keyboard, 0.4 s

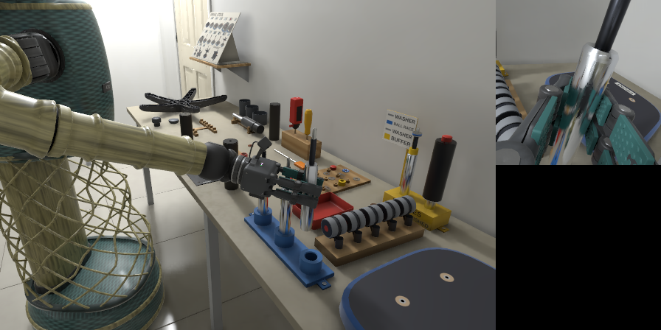R 135 352 637, 94 18 -27, -28 0 -96, 26. Base. Camera 561, 0 42 91, 100 0 0

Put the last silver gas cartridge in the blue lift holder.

> a1 f39 s1 x26
